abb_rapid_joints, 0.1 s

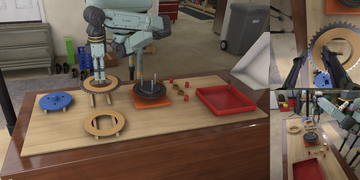R joints -31 121 73 96 57 102 -163, 633 -194 98, -1 1 -100, 100 -1 -1, 44. Torso joints 602. Base. Camera 1520 -256 520, -84 21 -50, 24 97 1
MoveAbsJ [-31.4,120.6,72.6,96.1,56.8,102.0,-162.7], vmax, fine, tool0;
g_MoveTo 44.0;
Set_torso [602.3];
Set_base [0.0,0.0,0.0];

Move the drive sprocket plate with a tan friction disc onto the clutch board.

MoveAbsJ [-31.0,119.1,74.9,100.0,58.8,97.8,-164.9], vmax, fine, tool0;
g_MoveTo 30.5;
Set_base [-0.1,-0.2,0.0];
